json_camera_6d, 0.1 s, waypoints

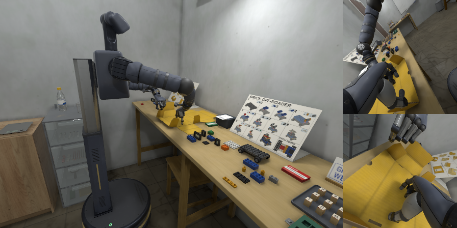R 65 56 1286, -3 94 33, -46 -30 83, 50, tips 17 0 125, 15 87 125, 6 44 74, -10 40 66, -21 39 59. L -95 -28 1303, 7 98 18, -55 -12 82, 22, tips 17 -21 107, 17 -73 108, 6 -44 74, -10 -40 66, -22 -39 60. Base. Camera 477, 3 -95 -32
{"right": {"position": [0.065, 0.056, 1.286], "rotation": [-0.888, 0.128, -0.441, -0.459, -0.304, 0.835], "gripper": 0.050, "thumb": [0.017, 0.000, 0.125], "index": [0.015, 0.087, 0.125], "middle": [0.006, 0.044, 0.074], "ring": [-0.010, 0.040, 0.066], "little": [-0.021, 0.039, 0.059]}, "left": {"position": [-0.095, -0.028, 1.303], "rotation": [-0.830, 0.158, -0.536, -0.554, -0.115, 0.824], "gripper": 0.022, "thumb": [0.017, -0.021, 0.107], "index": [0.017, -0.073, 0.108], "middle": [0.006, -0.044, 0.074], "ring": [-0.010, -0.040, 0.066], "little": [-0.022, -0.039, 0.060]}, "base": [0.000, 0.000, 0.000]}

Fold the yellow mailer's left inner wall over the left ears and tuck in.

{"right": {"position": [0.059, 0.074, 1.297], "rotation": [-0.889, 0.122, -0.441, -0.457, -0.300, 0.838], "gripper": 0.035, "thumb": [0.018, 0.010, 0.125], "index": [0.014, 0.094, 0.125], "middle": [0.006, 0.044, 0.074], "ring": [-0.010, 0.040, 0.066], "little": [-0.021, 0.039, 0.059]}, "left": {"position": [-0.116, 0.007, 1.303], "rotation": [-0.825, 0.160, -0.543, -0.564, -0.153, 0.812], "gripper": 0.022, "thumb": [0.017, -0.021, 0.107], "index": [0.017, -0.072, 0.108], "middle": [0.006, -0.044, 0.075], "ring": [-0.010, -0.040, 0.066], "little": [-0.021, -0.039, 0.058]}, "base": [0.000, 0.000, 0.000]}
